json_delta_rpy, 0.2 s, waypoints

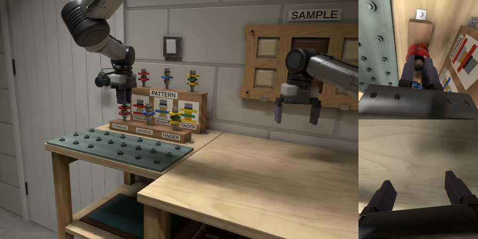R 251 -99 129, 0 0 -100, 0 -100 0, 94. L 480 490 121, 0 0 -100, 89 -46 0, 18. Base. Camera -631 189 325, 97 7 -24, 8 -100 3

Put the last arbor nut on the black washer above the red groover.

{"right": {"position": {"x": -0.1, "y": -0.3, "z": 0.2}}, "left": {"position": {"x": 0.1, "y": 0.1, "z": -1.8}, "rotation": {"roll": 0.0, "pitch": 0.0, "yaw": -27.0}, "grip": 0.11}}
